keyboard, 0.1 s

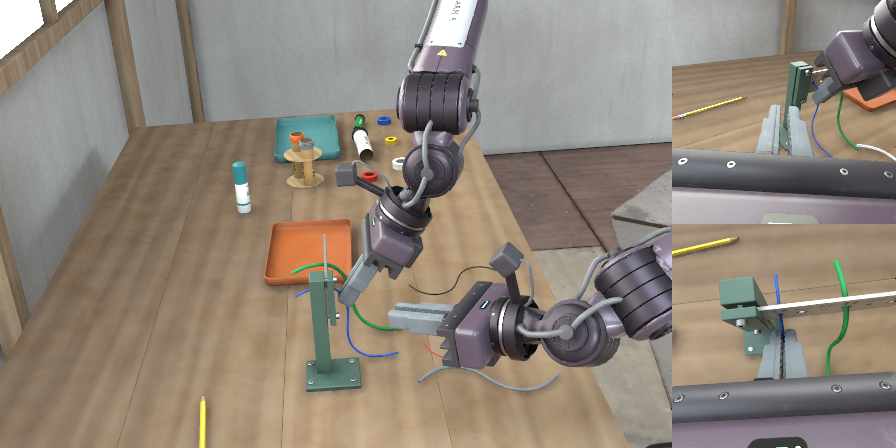R -20 572 943, -55 84 0, 0 0 100, 2. L 44 535 825, -84 17 51, 52 0 85, 7. Camera 674, -3 44 90, 100 6 0

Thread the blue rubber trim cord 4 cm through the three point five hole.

R> z3
